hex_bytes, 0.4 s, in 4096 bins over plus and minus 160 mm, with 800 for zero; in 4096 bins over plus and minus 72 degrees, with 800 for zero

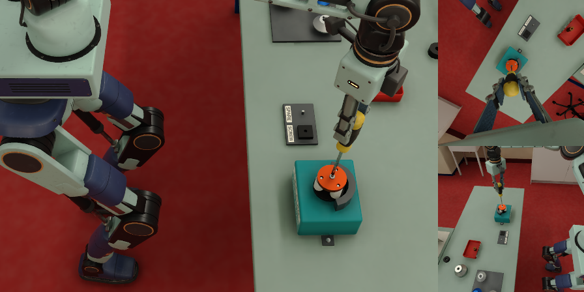R 222 835 579, -1 100 0, 62 1 78, 31. Base. Camera 1891, 0 84 54, 100 -1 0

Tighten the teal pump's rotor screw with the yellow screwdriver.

7EC8297FA8097FD24ED5B800800800
